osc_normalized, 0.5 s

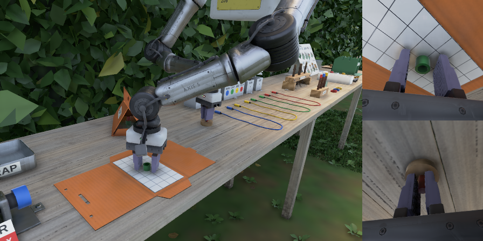R 185 -5 36, 0 0 -100, 0 -100 0, 11. L 563 173 21, 0 0 -100, 68 -74 0, 36. Base. Camera 857 694 377, -57 -74 -35, -80 60 5

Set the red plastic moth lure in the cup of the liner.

[0.067, 0.061, 0.229, 0.000, 0.000, 0.000, 0.82, -0.301, 0.151, 0.224, -0.009, -0.003, -0.175, -0.71, 0.000, 0.000, 0.000]
